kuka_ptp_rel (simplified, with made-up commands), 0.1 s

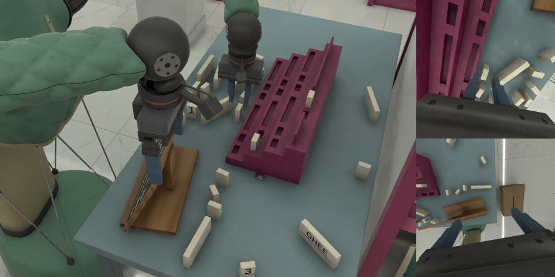R joints -15 126 31 112 -54 87 -144, 618 -408 306, 0 0 -100, 0 -100 0, 110. L joints 123 30 -120 114 -68 68 -20, 670 40 74, 0 0 -100, -100 5 0, 30. Torso joints 499. Base. Camera 813 -919 877, -16 69 -70, 97 24 0

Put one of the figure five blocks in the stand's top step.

L: PTP_REL {A1 -0.60, A2 -0.05, A3 -0.29, A4 0.07, A5 -0.72, A6 -0.47, A7 0.23}
